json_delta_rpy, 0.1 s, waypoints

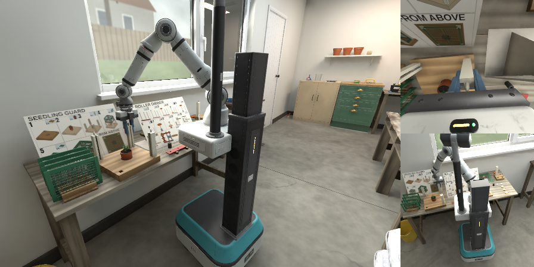R 364 391 857, 0 1 -100, 20 -98 -1, 26. Base. Camera -638 767 1209, 69 -64 -35, -68 -73 0

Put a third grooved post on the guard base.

{"arm": {"position": {"x": 0.1, "y": 0.0, "z": -0.8}, "rotation": {"roll": 0.1, "pitch": 0.0, "yaw": 0.0}, "grip": 0.40}, "base": {"forward": 0.1, "left": 0.0, "turn_left": 0.0}}
